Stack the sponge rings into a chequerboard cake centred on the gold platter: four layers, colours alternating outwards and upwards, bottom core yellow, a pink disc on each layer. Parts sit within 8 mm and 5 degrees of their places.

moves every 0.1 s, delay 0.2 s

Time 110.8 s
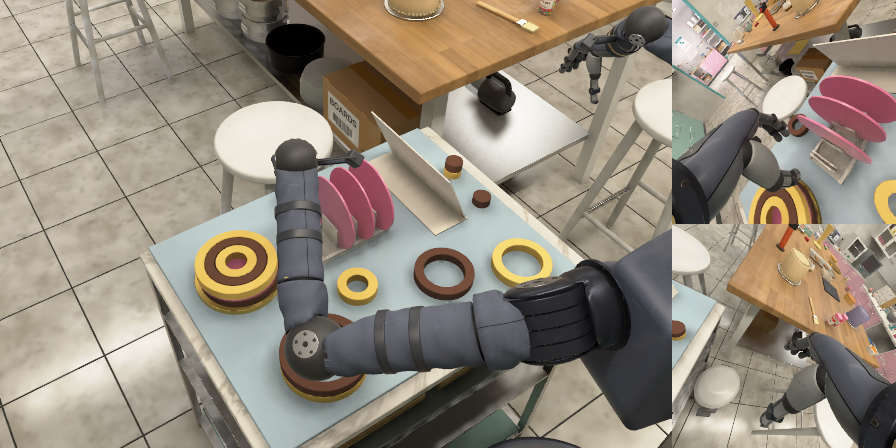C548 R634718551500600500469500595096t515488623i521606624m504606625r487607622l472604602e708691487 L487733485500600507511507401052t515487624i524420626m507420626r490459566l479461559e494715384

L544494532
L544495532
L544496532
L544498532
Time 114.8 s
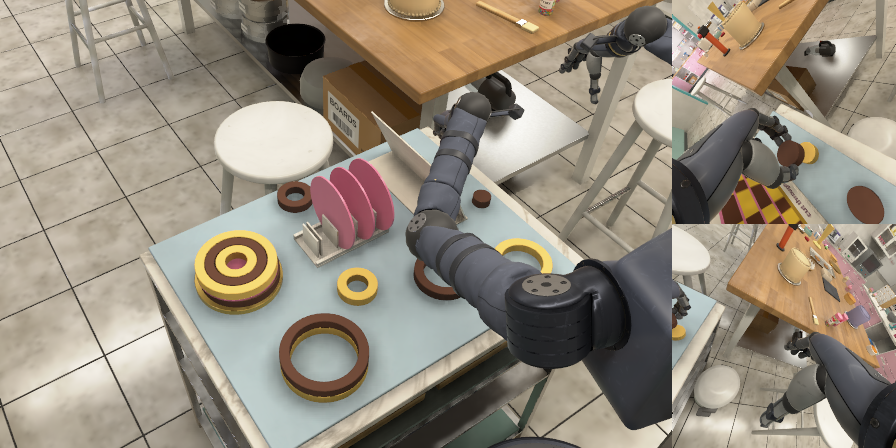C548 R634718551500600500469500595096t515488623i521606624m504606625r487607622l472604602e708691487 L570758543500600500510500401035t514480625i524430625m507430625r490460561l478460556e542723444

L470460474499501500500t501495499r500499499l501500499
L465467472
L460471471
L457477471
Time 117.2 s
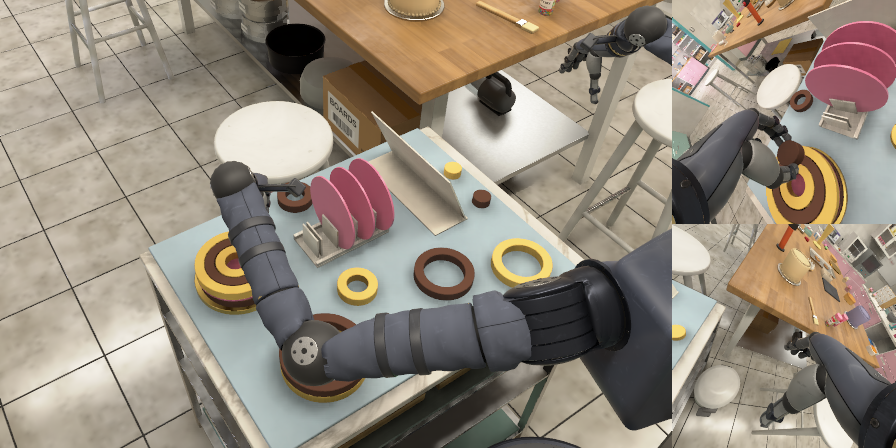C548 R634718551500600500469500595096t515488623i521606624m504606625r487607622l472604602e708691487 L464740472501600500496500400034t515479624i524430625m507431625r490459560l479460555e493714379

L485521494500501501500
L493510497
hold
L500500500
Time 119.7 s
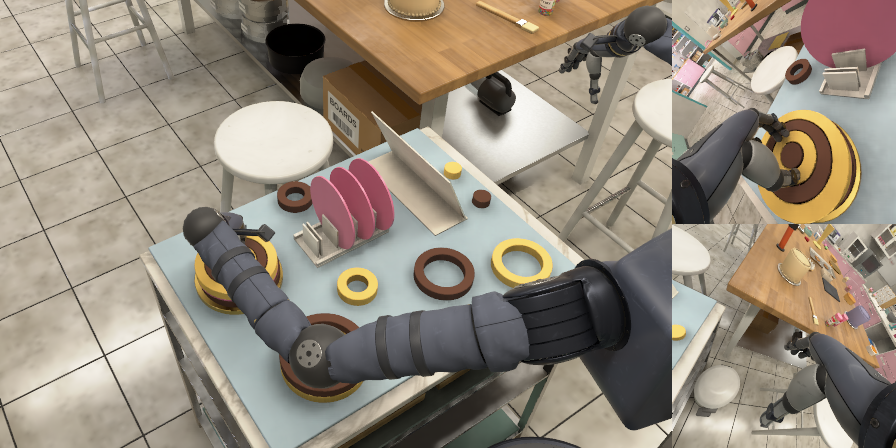C548 R634718551500600500469500595096t515488623i521606624m504606625r487607622l472604602e708691487 L450762466499600500494500400051t515486625i524421625m507421626r490459562l478461557e495719381

L511483504501506502500t500492500i500507500m499507500r500501503
L522476509501512502500t500488500i500512500m499512500r500501502
L530473512502517503500t500488500i500512500m500513500
L535473514502518503500t500489500i500511500m500512500
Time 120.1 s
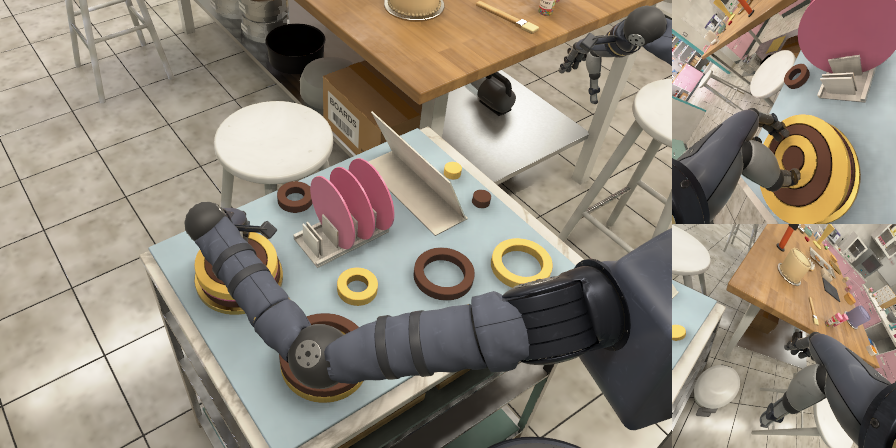C548 R634718551500600500469500595096t515488623i521606624m504606625r487607622l472604602e708691487 L452758467498600501489501401050t515486625i524422625m507420626r490459565l479461559e494718381

L536473514502518503500t500499499i500501500m500502499e498494505
L536474514502518503500t501496499i500502500m500502499r500500498l500499498
L537475514502518503500t500496500i500503500m500503500r500499500l500499500
L538476515502518503500t500496500i500503500m500503500r500500499l500500499
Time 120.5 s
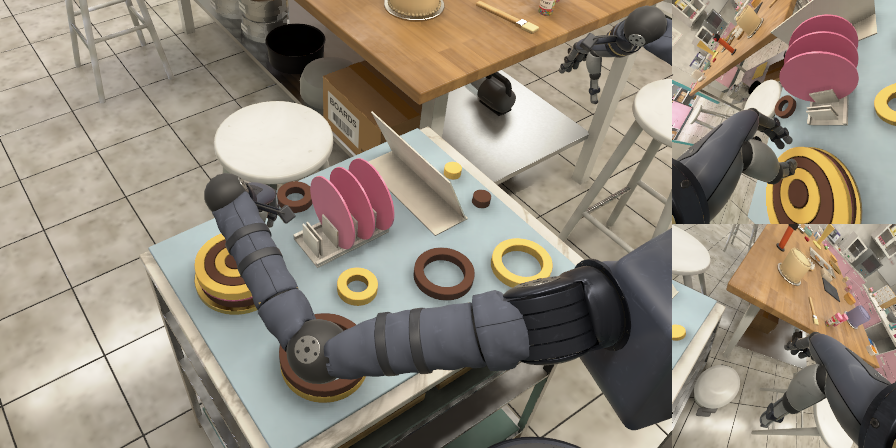C548 R634718551500600500469500595096t515488623i521606624m504606625r487607622l472604602e708691487 L464748472494600504467502406023t515473625i524435625m506435626r490460566l479461560e494716382

L537476516502518503500m500503500r500500498l500500499
L538477516502519503500t500501500m500501500r500500501l500500501
L539480515502519503500t500497499i500502499m500502499r500499500l501500500
L539484515502518503500t500501500i500501500m501500500r500500502l500500501
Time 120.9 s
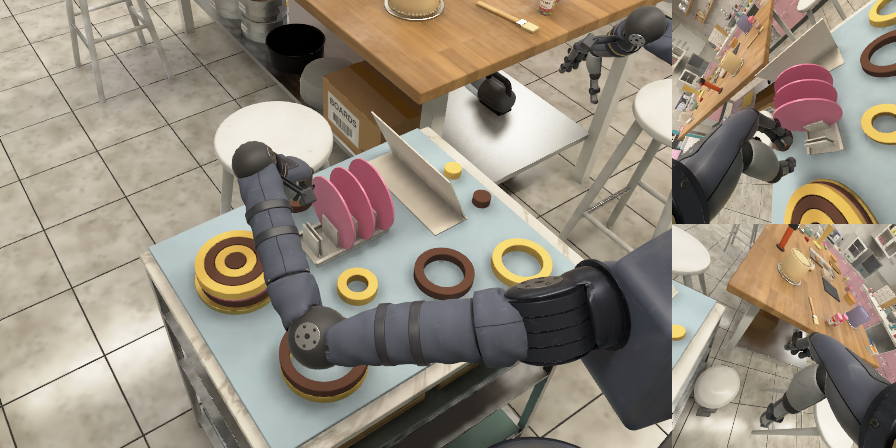C548 R634718551500600500469500595096t515488623i521606624m504606625r487607622l472604602e708691487 L482736480490599510440502420017t515469624i524437625m506437625r490460565l479461558e494715388

L535491514502516503500t500497500i500502500m500501500r500500499l500500499
L524501510501512502500t500498500m500501500r500500498l500500498
L513507506501508501500r500500497
L505505502t500501500i500499500m500499500r500500502l500500501
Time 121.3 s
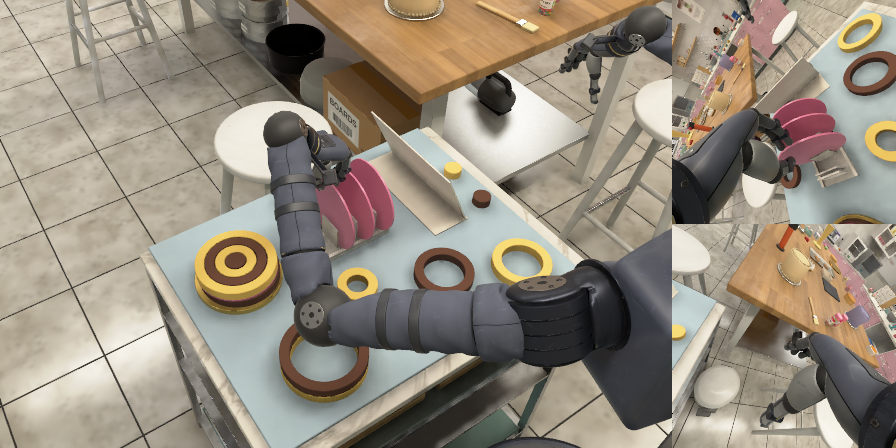C548 R634718551500600500469500595096t515488623i521606624m504606625r487607622l472604602e708691487 L499729486488598516420501439016t515469624i524438625m507438625r490460565l478461559e496715398

L501502500500501500500r500500502
Lt500502501
Lr500500501l501500501
L500503500
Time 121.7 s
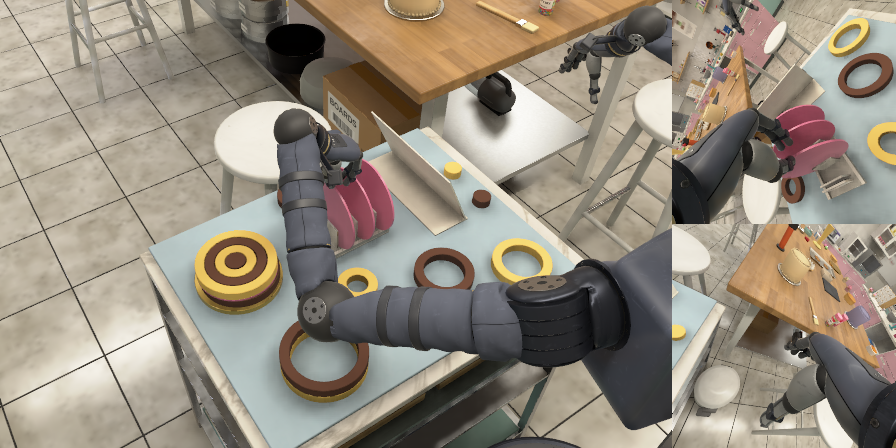C548 R634718551500600500469500595096t515488623i521606624m504606625r487607622l472604602e708691487 L502730488489598518416500445014t515467624i524439625m506438625r490460565l478461558e497717400

L499511502
L498517503t500494499i500504500m500504500
L497519503
L498517503t500495500i500504500m500504500
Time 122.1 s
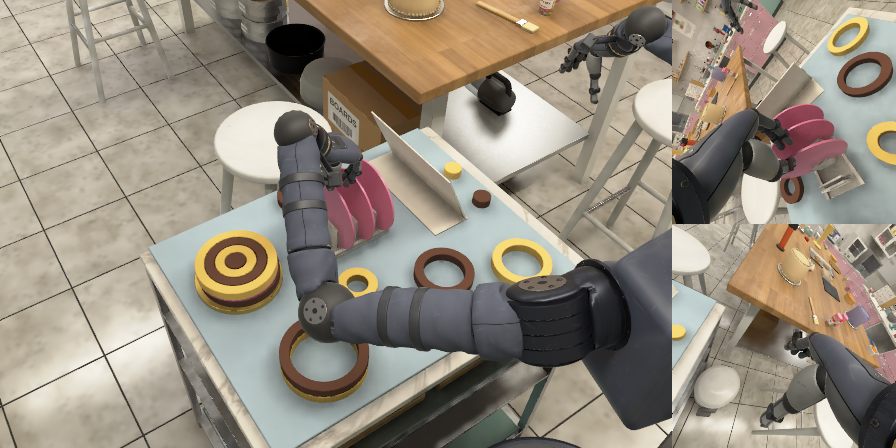C548 R634718551500600500469500595096t515488623i521606624m504606625r487607622l472604602e708691487 L502733488489598517416500445016t515469625i524438625m506438625r490460566l479461559e498717400

L499512502t500497500i500505500m500504500
L499506501t500497500m500504500
Lt500496500i500505500m500505500
Lt500496500i500505500m500505500
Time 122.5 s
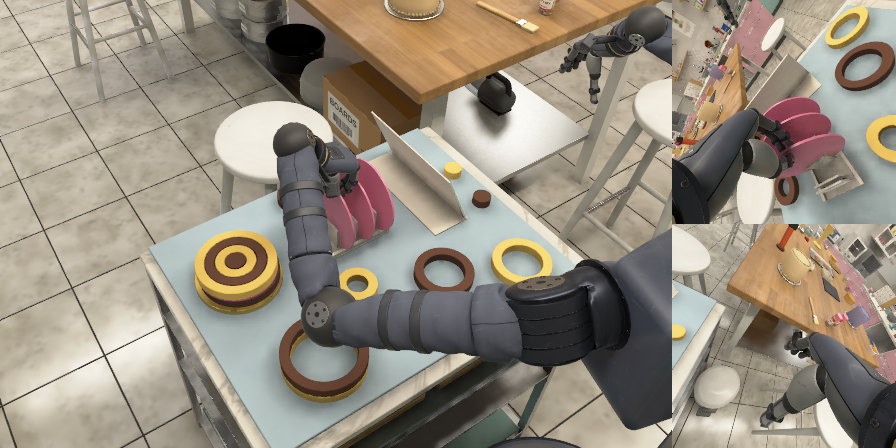C548 R634718551500600500469500595096t515488623i521606624m504606625r487607622l472604602e708691487 L501740489489598517416500445005t515463624i524443625m506442625r490460566l479461560e499720399

Lt500499500i499501500m500501500
Lt501493497i499503498m500502498r500500499l500500499
L500497500t501487495i498504497m499504497r500500497l500500497
L500489500t502485494i498506497m499505497
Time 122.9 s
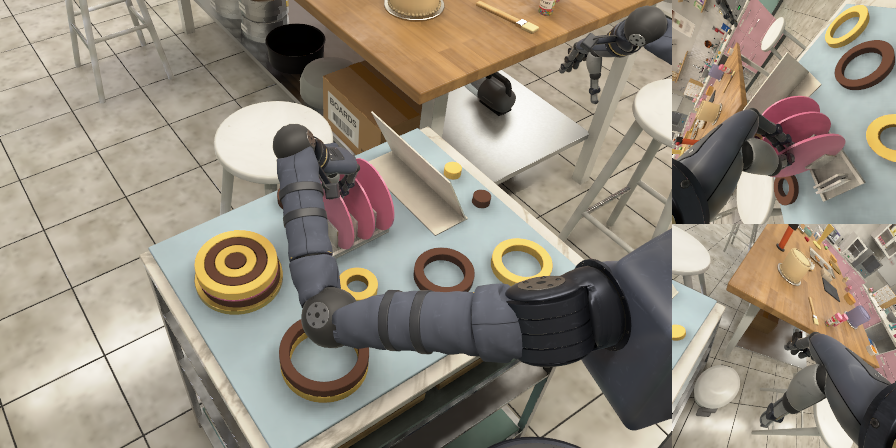C548 R634718551500600500469500595096t515488623i521606624m504606625r487607622l472604602e708691487 L501740490489598518416500445001t515462625i525446626m507446626r490460566l479461559e499720399

L500477500i498507498m499506497r500500497l501500497
L500463500r500500497l501499498
L498459498501499499500t501488496l501499498
L491468493504495496500i499507497r500500497l500500498
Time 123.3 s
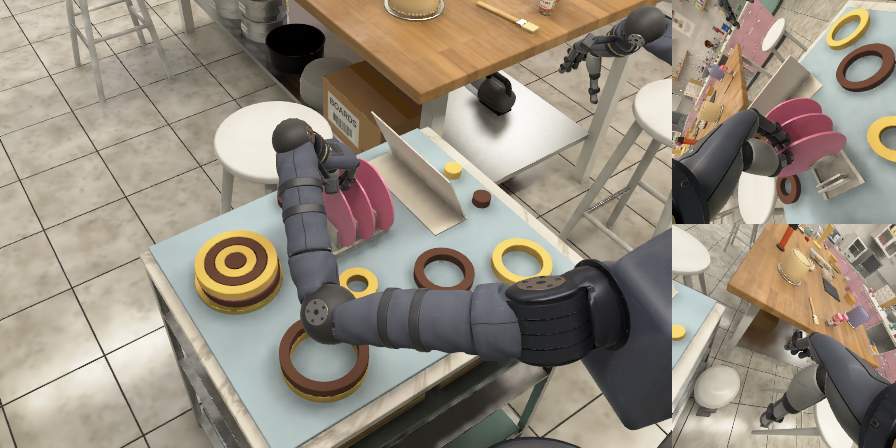C548 R634718551500600500469500595096t515488623i521606624m504606625r487607622l472604602e708691487 L501736490489598517416500445000t515460624i523446625m506445625r490460563l479461557e498718400

L482481488507491493500
L474490484508489492500r500500497l500500498
L471495483509488491500
L471497482509487491500e495504465
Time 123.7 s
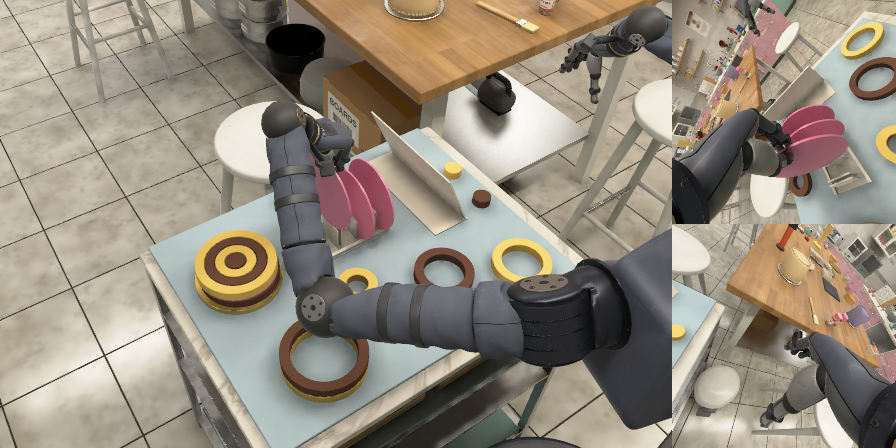C548 R634718551500600500469500595096t515488623i521606624m504606625r487607622l472604602e708691487 L498723488491597521419505441000t515460624i523447625m506446625r490460560l479460554e496714398

L471498482509487491500r499499498l500499499e496503464
L471499482510487491500
L470500482510487491500
L470500482509488491500r500498499l500499499
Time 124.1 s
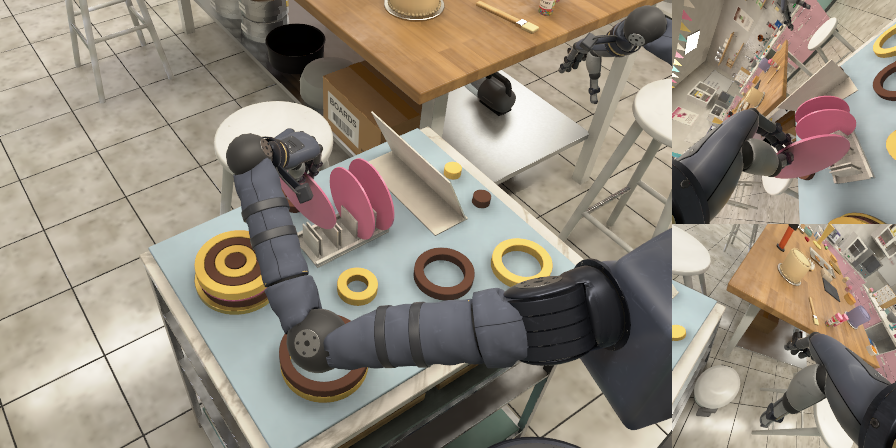C548 R634718551500600500469500595096t515488623i521606624m504606625r487607622l472604602e708691487 L486720481499595533433524429000t515460624i524447625m506446625r490460558l479460553e494716384

L471501482509488491500
L471502482509487491500
L471502482509487491500
L471502482510488491500
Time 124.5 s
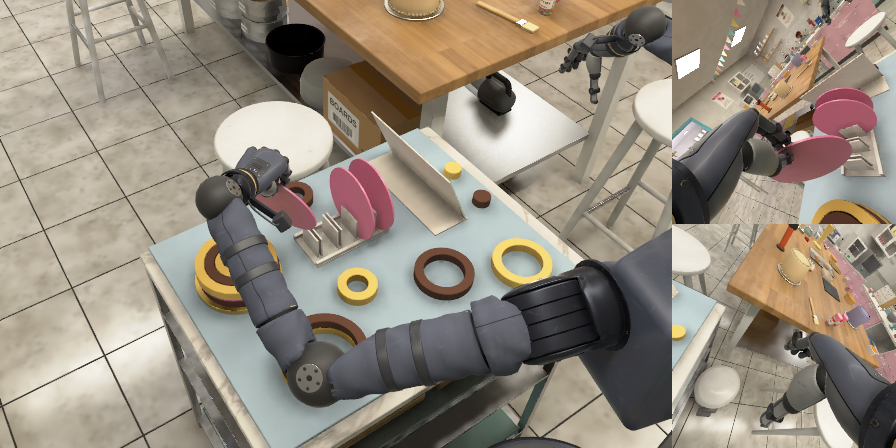C548 R634718551500600500469500595096t515488623i521606624m504606625r487607622l472604602e708691487 L472720473506587548455545423000t515460624i524447625m506445625r490458556l478458551e495719372

L471503482510488492500
L472504483509487491500
L475505484508488492500
L481505487507490493500
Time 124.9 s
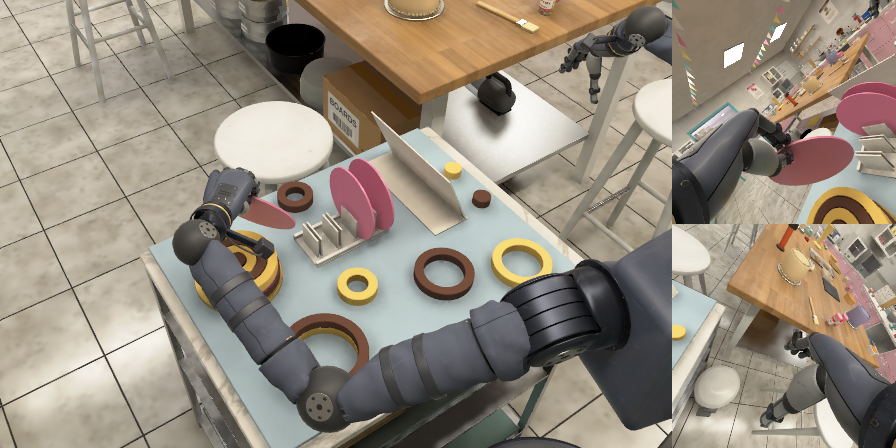C548 R634718551500600500469500595096t515488623i521606624m504606625r487607622l472604602e708691487 L459721466506579562477561424000t515460624i524446625m506445625r490457556l478458551e498726366

L487504492505493495500
L494502497
hold
hold
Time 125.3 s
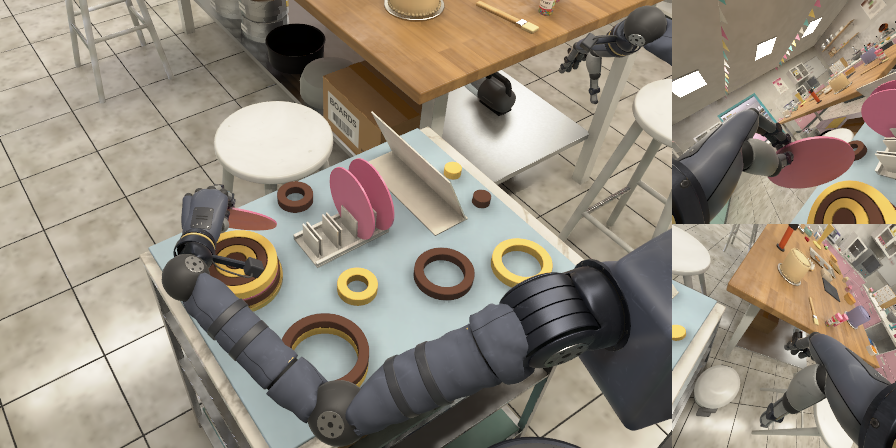C548 R634718551500600500469500595096t515488623i521606624m504606625r487607622l472604602e708691487 L450723461505571570495570429000t515460624i524446625m506445625r490457556l478458551e502731365

hold
hold
hold
L501499500
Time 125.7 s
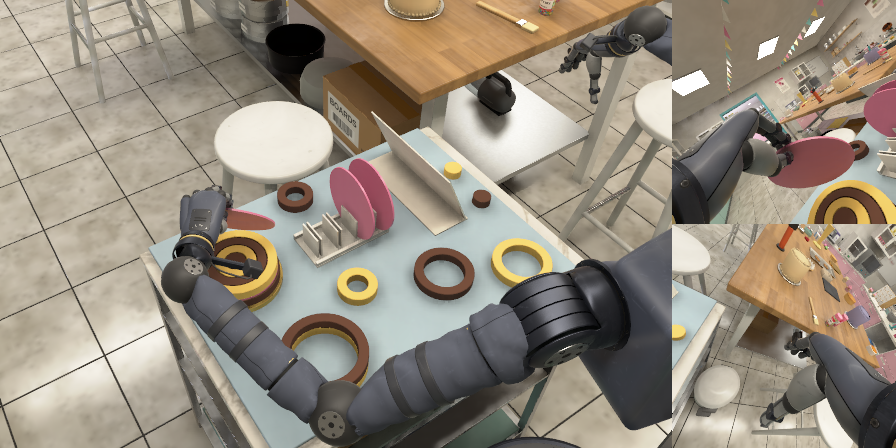C548 R634718551500600500469500595096t515488623i521606624m504606625r487607622l472604602e708691487 L449723461505571570496570429000t515460624i524446625m506445625r490457556l478458551e502731365

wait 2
L500511499
L499522498
L499521498
L500513499m500507496e503503498
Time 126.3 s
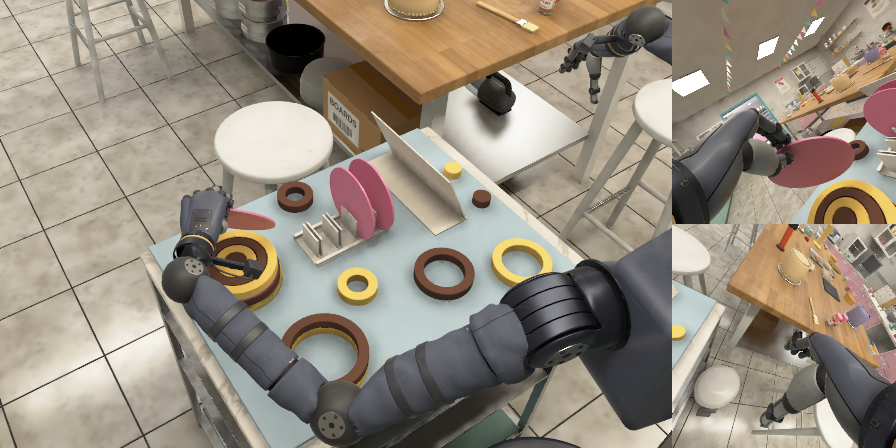C548 R634718551500600500469500595096t515488623i521606624m504606625r487607622l472604602e708691487 L449725460505571570495570429000t515460624i524446625m506445625r490457556l478458551e502732365

L501505499
hold
hold
hold
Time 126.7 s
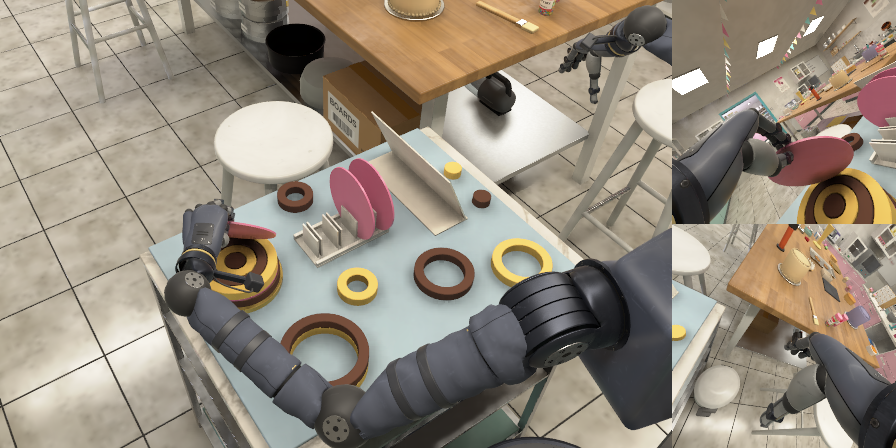C548 R634718551500600500469500595096t515488623i521606624m504606625r487607622l472604602e708691487 L449731460505571570495570429000t515460624i524446625m506445625r490457556l478458551e504734364

L499507489
L499515478t502491497i499505499m499505498
L499525472t501493498i499504499
L499532471m499504498
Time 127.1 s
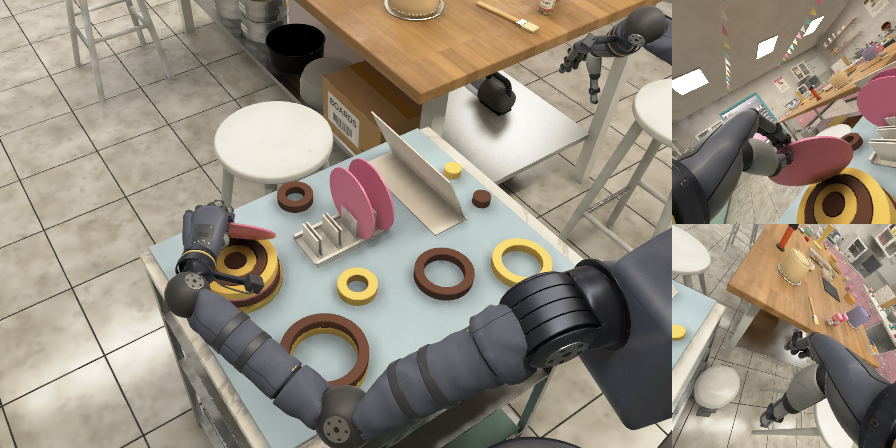C548 R634718551500600500469500595096t515488623i521606624m504606625r487607622l472604602e708691487 L449732458505571570495570429000t515460624i524446625m507446625r490457556l478458551e504735363

L499538474t501494498i499503498
L499540479t501495498i499502499m500502499
L499539484t500497499i500501500m500501500
L499536489t500499500i500499501m500499501
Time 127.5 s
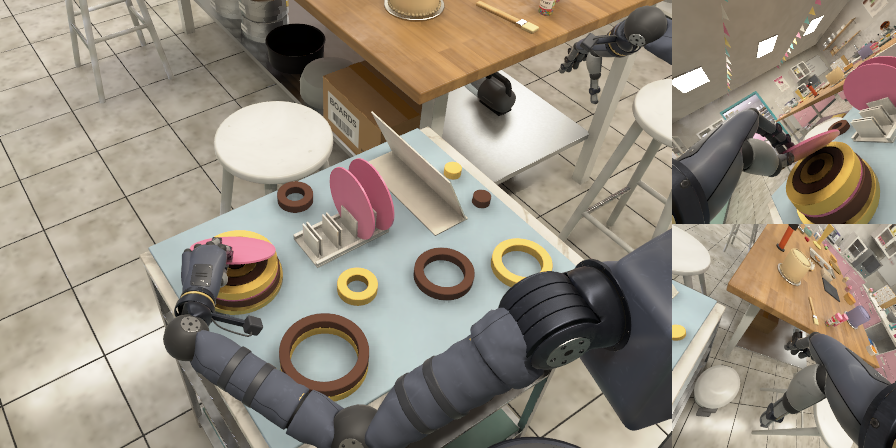C548 R634718551500600500469500595096t515488623i521606624m504606625r487607622l472604602e708691487 L449743447504571571496571429000t515462625i524447625m506446625r490457556l478458551e510741359

L500528494t500499499i500498500m500498500
L500519497t500499499i500496500m500497500
L500509499t500499499i500495500m500496500
Lt500501499i500493500m500494500r500500503l501502502
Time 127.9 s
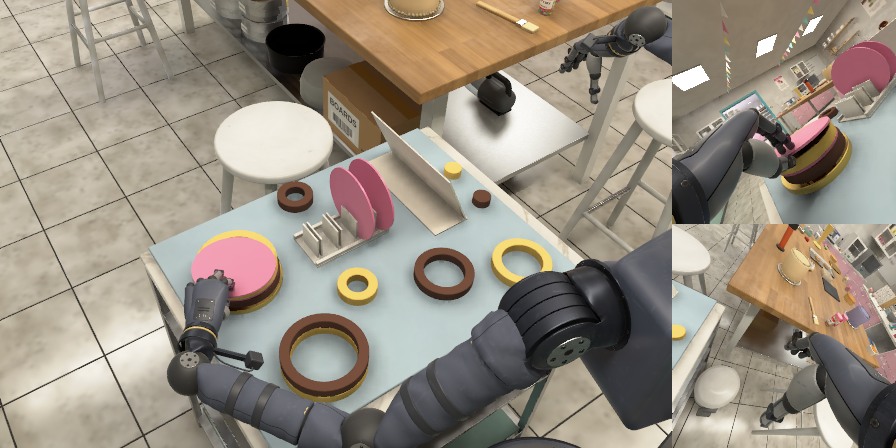C548 R634718551500600500469500595096t515488623i521606624m504606625r487607622l472604602e708691487 L448761441505570571496571430008t515468626i524445626m506444625r490457556l478458551e513744360

Lt500501499i500493500m500495500r500501504l501503503
Lt500501499i500497500m500498500r500502507l501502506
L500500499r500501504l500501505
L503502494i500502500r500499503e502500493
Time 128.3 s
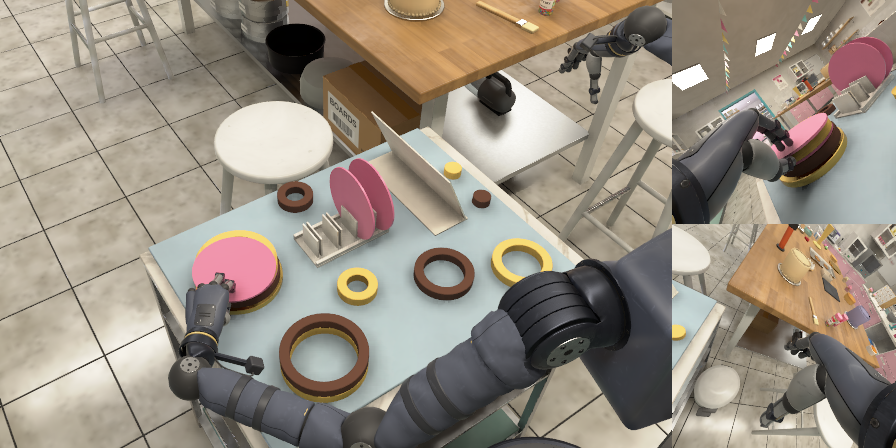C548 R634718551500600500469500595096t515488623i521606624m504606625r487607622l472604602e708691487 L448763441505571571496571429016t515469625i524438626m506438625r490458558l479460553e513745361

L505503488r500500502l500500502e505501488
L504499488t500499500r500500502l500500502
L502494493
L500492499r500501501
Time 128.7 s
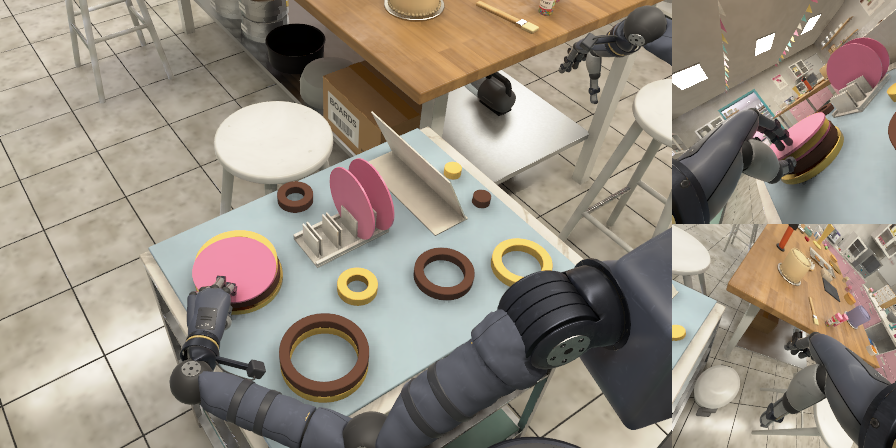C548 R634718551500600500469500595096t515488623i521606624m504606625r487607622l472604602e708691487 L449764439505571570495570429016t515469624i524438626m506438625r490458563l478461558e514745358

L500494504r500501501
L500496511
L500498516r500500501
L500499515
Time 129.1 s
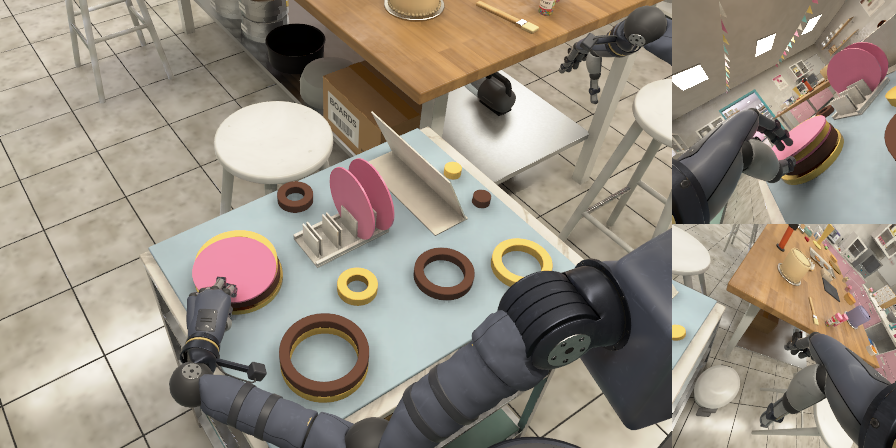C548 R634718551500600500469500595096t515488623i521606624m504606625r487607622l472604602e708691487 L449761437505571570496571429015t515468624i524438626m506438625r490459565l478461559e515745356

L500500512
L500500509
L500500506
hold
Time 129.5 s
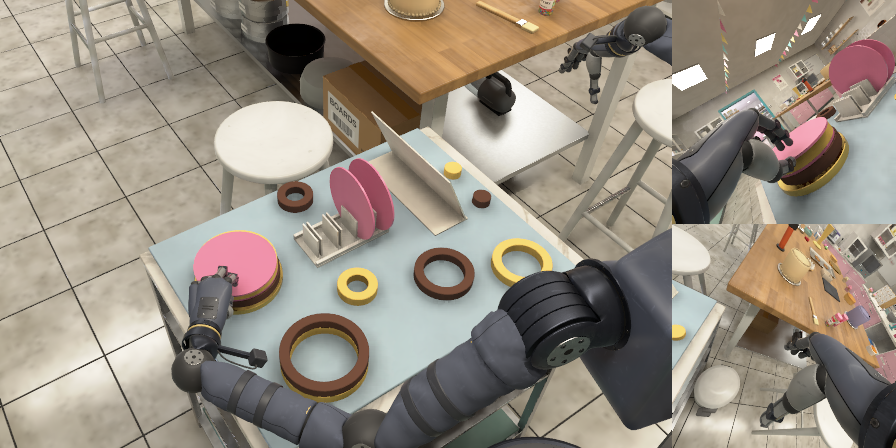C548 R634718551500600500469500595096t515488623i521606624m504606625r487607622l472604602e708691487 L449761443505571570495570429016t515469624i524439626m506438625r490460566l478461559e514745360

hold
hold
L500494496t500499501
L501488492499501501500t500504501i500495500m500496500
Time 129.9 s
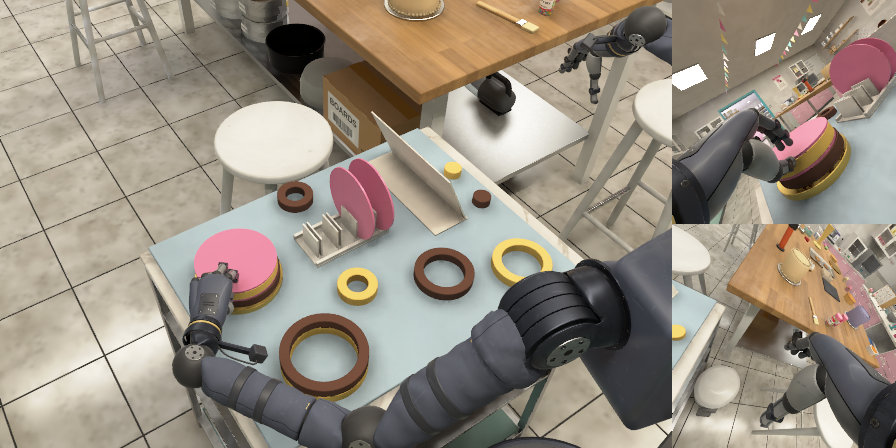C548 R634718551500600500469500595096t515488623i521606624m504606625r487607622l472604602e708691487 L449761445505571570495570429015t515469624i524439626m506438625r490459566l478461559e513745361

L506487487496506503500t500507500i500493500m500493500
L512490484492510504500
L515493482489512505500
L516497481489513506500
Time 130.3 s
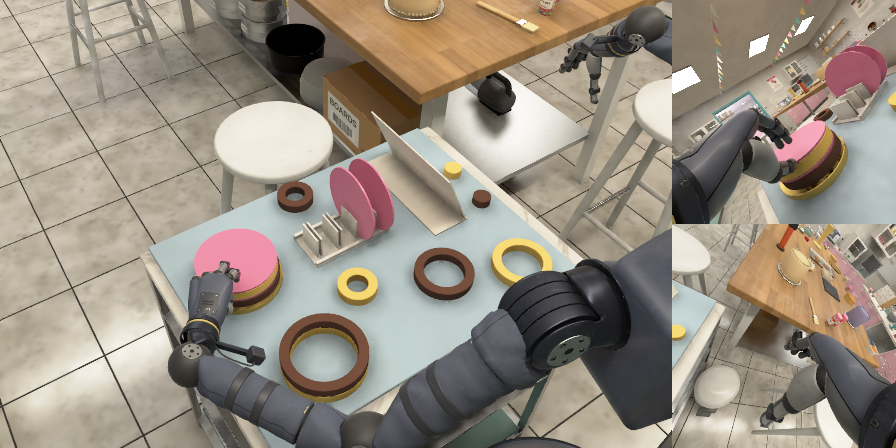C548 R634718551500600500469500595096t515488623i521606624m504606625r487607622l472604602e708691487 L451757441506574567489567427025t515473625i524433626m506433625r490459566l478461559e513743358

L517499481489513506500e494484482
L518500481489513506500
L518500480489513505500
L517501480489513505500
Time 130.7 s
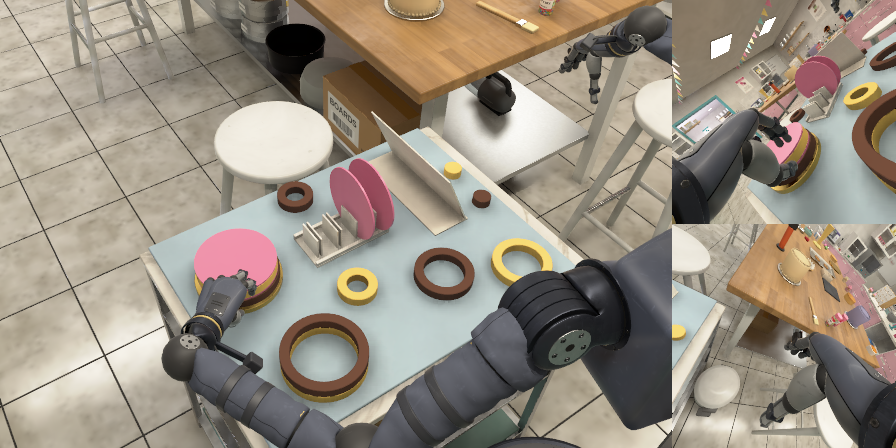C548 R634718551500600500469500595096t515488623i521606624m504606625r487607622l472604602e708691487 L458756432510585552470552420029t515475624i524432626m506431625r490459566l478461559e510737350

L517502480489513505500
L518502481489513506500
L518503481489513506500
L518503481489513505500
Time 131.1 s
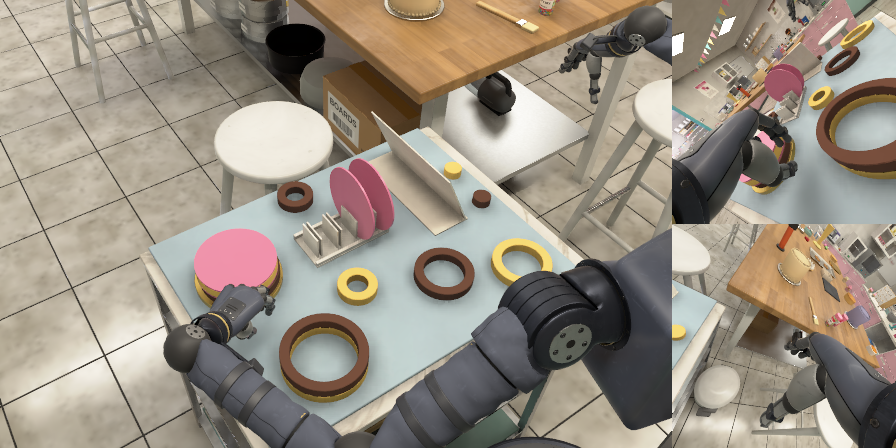C548 R634718551500600500469500595096t515488623i521606624m504606625r487607622l472604602e708691487 L466757422511593535450536421029t515475624i524432626m506431625r490459566l478461559e509732344

L518503481489513505500
L518504481489513506500
L518505481489513506500
L517506482489512505500e500489489
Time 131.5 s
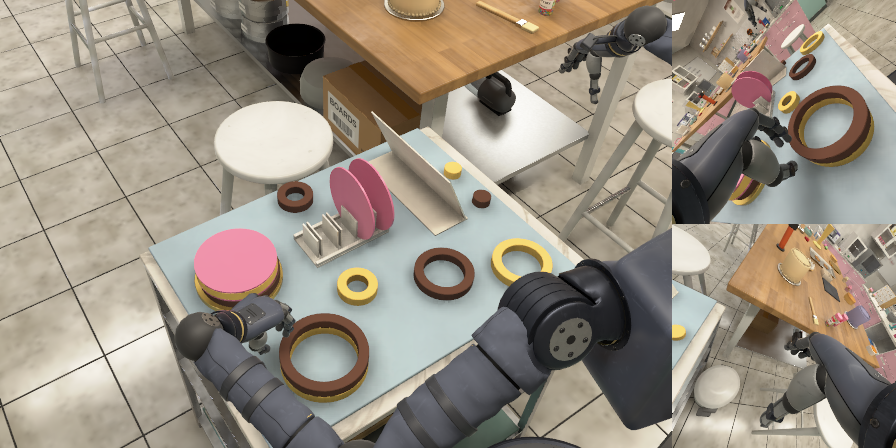C548 R634718551500600500469500595096t515488623i521606624m504606625r487607622l472604602e708691487 L474759413507598518433518428029t515475624i524432626m506431625r490459566l478461559e509728340

L514506486490510504500
L510505490492508503500
L505503495496505502500
L501502498
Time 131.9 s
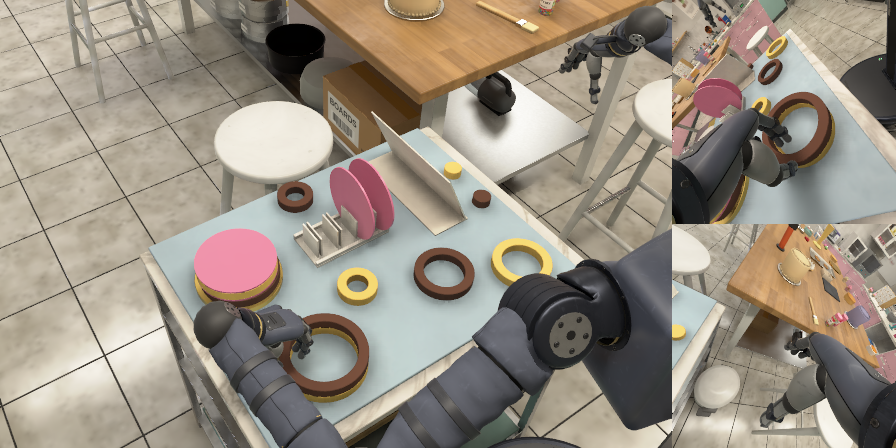C548 R634718551500600500469500595096t515488623i521606624m504606625r487607622l472604602e708691487 L480761406502600504422504437029t515475624i524432626m506431625r490459566l478461559e509724335

hold
hold
hold
Le502508504
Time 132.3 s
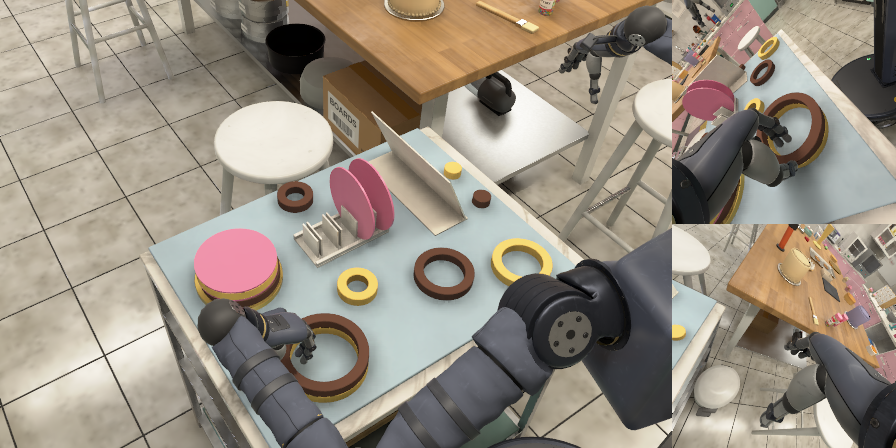C548 R634718551500600500469500595096t515488623i521606624m504606625r487607622l472604602e708691487 L481762405500600500419500441029t515475624i524432626m506431625r490459566l478461559e509723335

Le505516507
Le505517509
hold
hold
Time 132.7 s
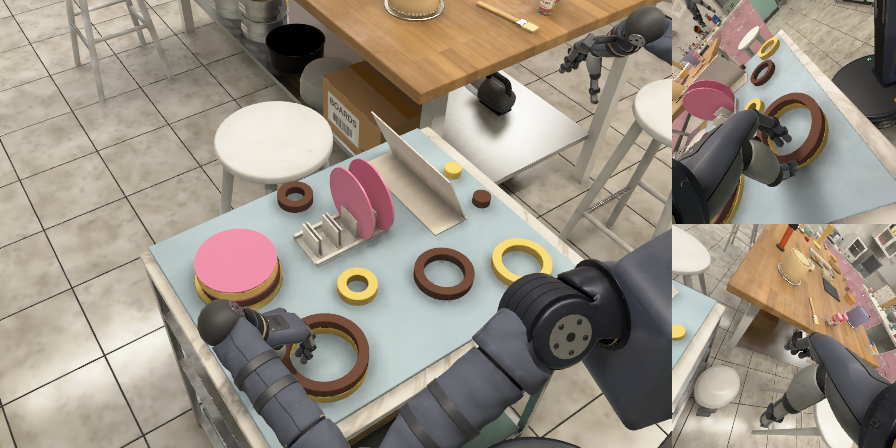C548 R634718551500600500469500595096t515488623i521606624m504606625r487607622l472604602e708691487 L481762405500600500419500441029t515475624i524432626m506431625r490459566l478461559e510727336

hold
L500506500e500497497
L500512500t500495500i500505500m500504500e499493495
L500515500t500494500i500506500m500505500e500495496
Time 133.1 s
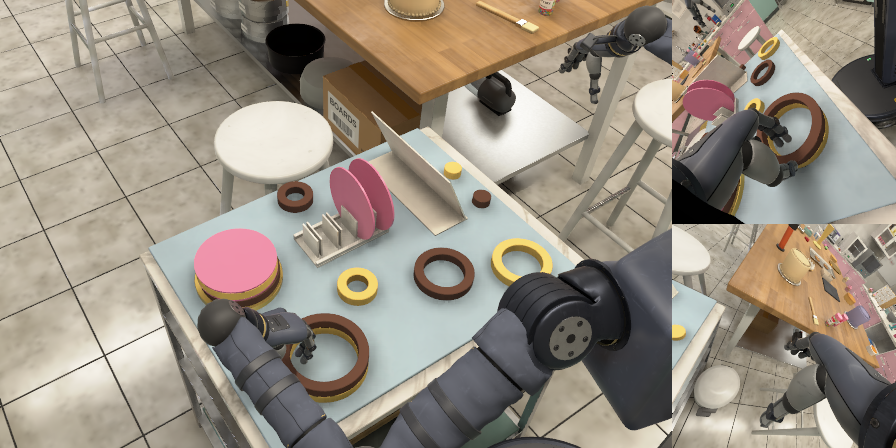C548 R634718551500600500469500595096t515488623i521606624m504606625r487607622l472604602e708691487 L481762405500600500419500441029t515475624i524432626m506431625r490459566l478461559e510729338

L500514500i500506500m500505500
L500510500t500496500i500506500m500505500
L500506501t500496500i500506500m500505500
Lt500496500i500506500m500505500
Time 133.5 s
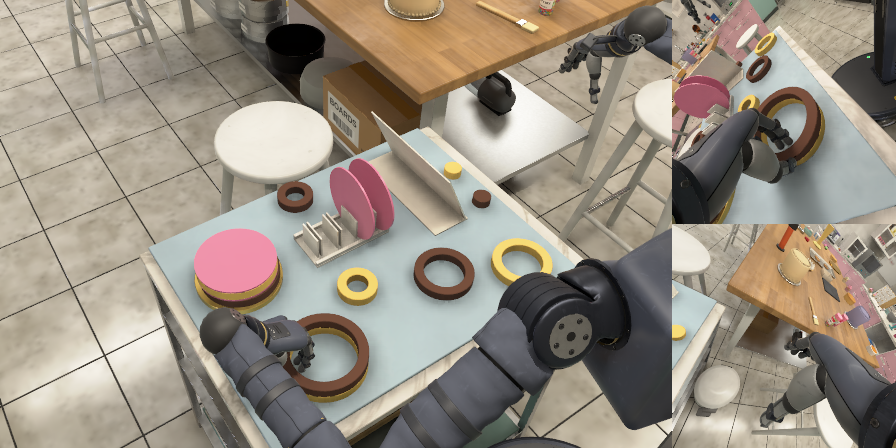C548 R634718551500600500469500595096t515488623i521606624m504606625r487607622l472604602e708691487 L481768405500600500419500441019t515470624i524437626m506435625r490459566l478461559e510727336

Lt500501500i500501500m500505500
Lt500494499i499504499m500502499
Lt501488496i499506497m500503497r500500497l501499498
Lt502483495i499508497m500505497
Li499507497r500500497l501499497
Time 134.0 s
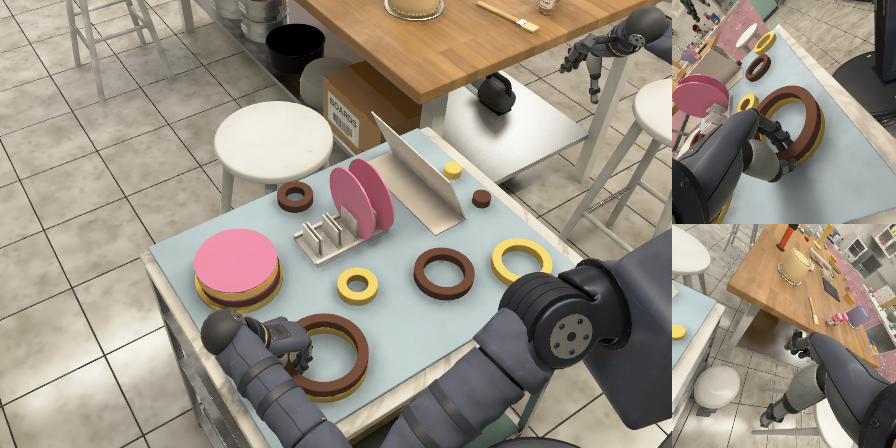C548 R634718551500600500469500595096t515488623i521606624m504606625r487607622l472604602e708691487 L481769405500600500419500441013t515469625i524442626m506440626r490459566l478461559e511728336

Li498508497m500507497r500500497
L500501499r500500497l500500498
Lr500500497l500500498
hold
L500500500m499506498r500500497l500499498
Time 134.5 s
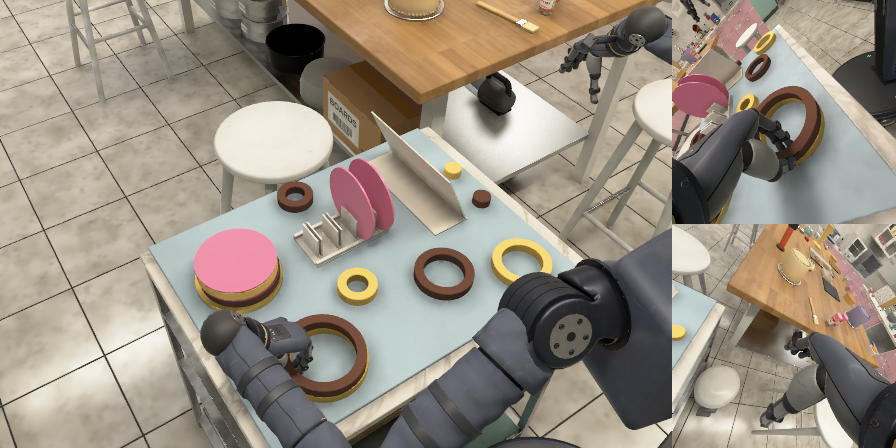C548 R634718551500600500469500595096t515488623i521606624m504606625r487607622l472604602e708691487 L481769405500600500419500441011t515467624i524442625m507440625r490459561l479460556e511728336

hold
L500496500
L500488500r500499498l500499498
L499479502500499500500
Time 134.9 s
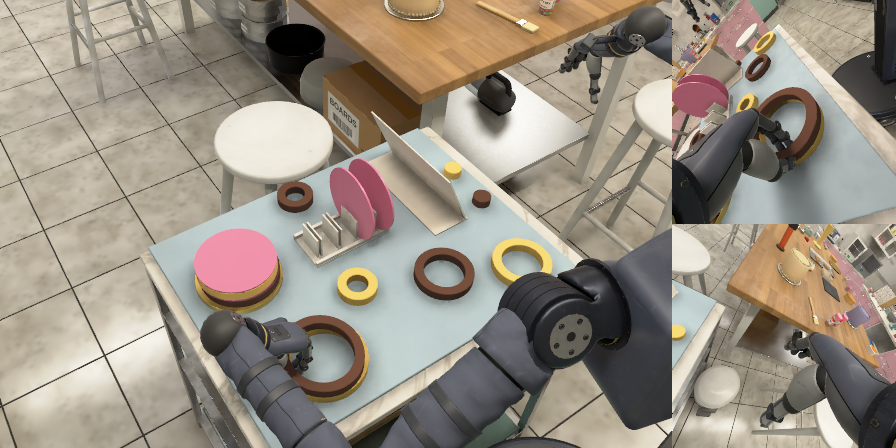C548 R634718551500600500469500595096t515488623i521606624m504606625r487607622l472604602e708691487 L481769405500600500419500441011t515467624i523442625m506440625r490460558l479459553e511728336

L496474505500496500500
L489472513500492500500i499509497r499499499l500500499
L480473525500488500500
L473476533500485499500
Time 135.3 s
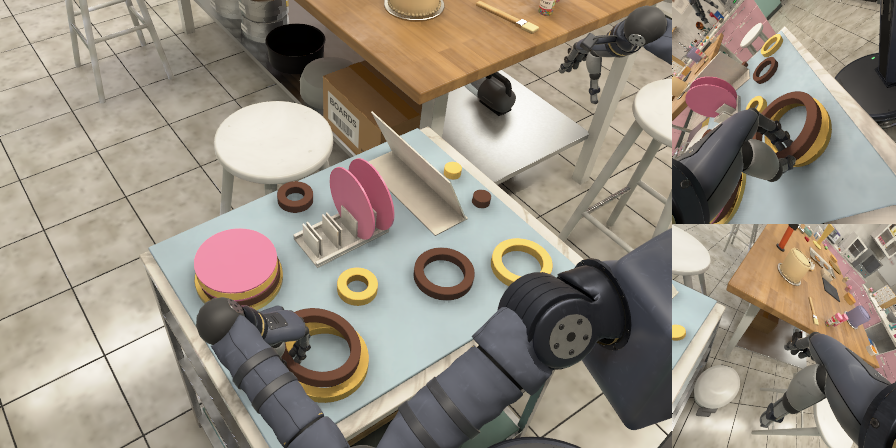C548 R634718551500600500469500595096t515488623i521606624m504606625r487607622l472604602e708691487 L479760406500600500422500438010t515466624i524442625m506440625r490459557l478458551e509726337

L470478536500484500500e477475521
L470480538500484500500e478470521
L470482539501483500500e479468523
L472485535501485501500e483468521
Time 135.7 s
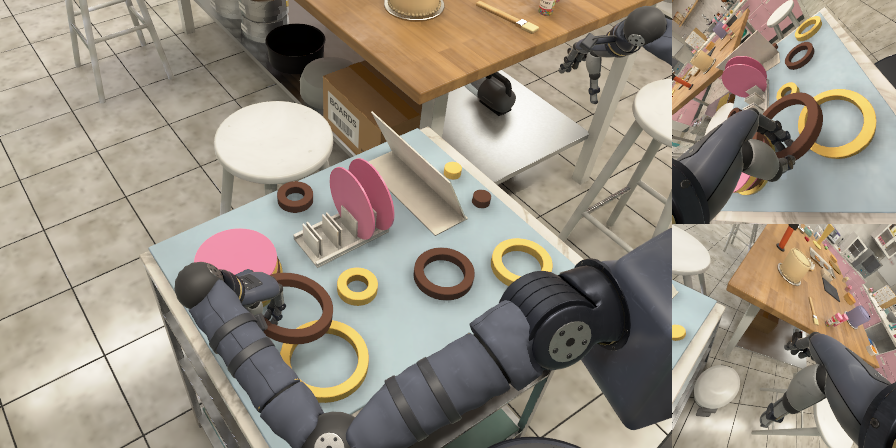C548 R634718551500600500469500595096t515488623i521606624m504606625r487607622l472604602e708691487 L468750421500600499437500422010t515466624i524442626m506440625r490458556l478458551e500718345

L478490527501488501500e488473516
L482493522501490500500e492481515
L482495520501491500500e494496520
L479498523501490501500e497515528
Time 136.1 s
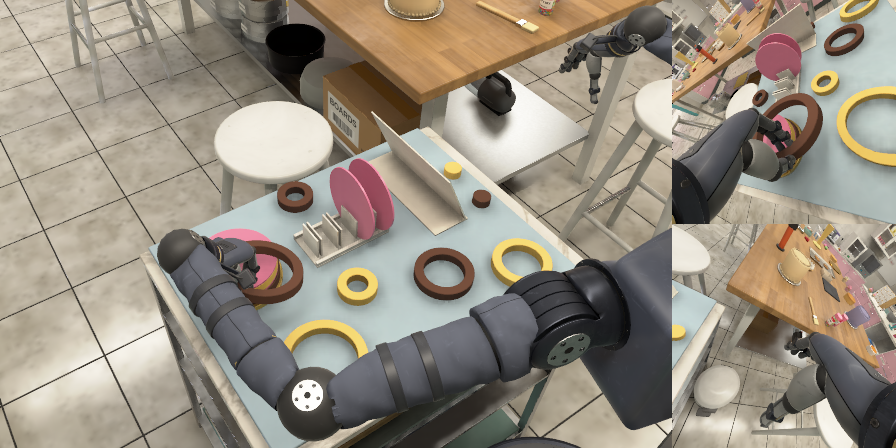C548 R634718551500600500469500595096t515488623i521606624m504606625r487607622l472604602e708691487 L457745434501600499454499411010t515466624i524442626m506440625r490458556l478458551e493704354

L477504528501488501500e500527537
L480508527501489501500e501522535
L488513518500491500500
L494513508500494501500
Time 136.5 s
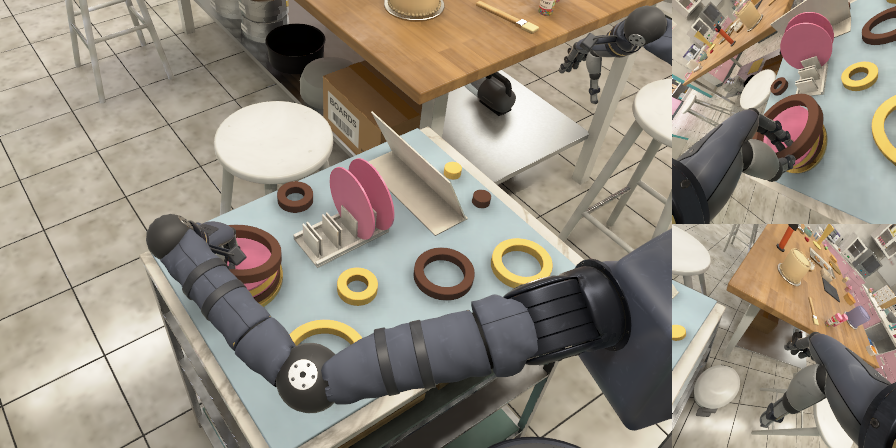C548 R633718551500600500469500595096t515488623i521606624m504606625r487607622l472604602e708691487 L448745445501600500469500405010t515466624i524442626m506440625r490458556l478458551e491708366

hold
Lt501488496m500507496r500499500
L500500500
hold
